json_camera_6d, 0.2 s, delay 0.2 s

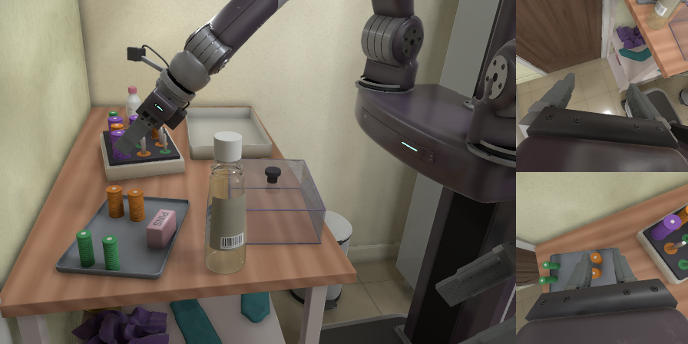R -239 -57 774, -70 65 30, -1 -42 91, 39. L 207 151 429, -71 58 39, 25 -31 92, 94. Camera 440, 5 -90 -43
{"right": {"position": [-0.239, -0.057, 0.774], "rotation": [-0.719, -0.629, -0.296, -0.005, -0.421, 0.907], "gripper": 0.039}, "left": {"position": [0.207, 0.151, 0.429], "rotation": [-0.651, -0.755, -0.072, 0.255, -0.307, 0.917], "gripper": 0.094}}

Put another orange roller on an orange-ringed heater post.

{"right": {"position": [-0.228, -0.002, 0.761], "rotation": [-0.724, -0.651, -0.228, 0.087, -0.414, 0.906], "gripper": 0.039}, "left": {"position": [0.207, 0.151, 0.428], "rotation": [-0.650, -0.757, -0.071, 0.255, -0.305, 0.918], "gripper": 0.094}}
